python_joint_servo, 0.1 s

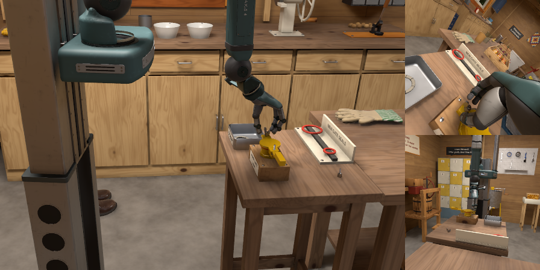R joints -19 56 122 -36 0, 492 163 115, 0 0 -100, 95 32 0, 29, tips 15 25 124, 21 69 125, 4 69 125. Torso joints 857. Base. Camera 309 -1074 667, -1 91 -42, 100 2 3
arm.servo_j([-0.329, 0.986, 2.138, -0.631, -0.001])
arm.gripper.move(0.029)
arm.move_thumb(0.015, 0.025, 0.124)
arm.move_index(0.021, 0.069, 0.125)
arm.move_middle(0.004, 0.069, 0.125)
torso.move(0.857)
base.move(0.000, 0.000, 0.000)

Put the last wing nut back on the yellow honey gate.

arm.servo_j([-0.329, 0.956, 2.154, -0.617, -0.001])
arm.gripper.move(0.030)
arm.move_thumb(0.015, 0.024, 0.124)
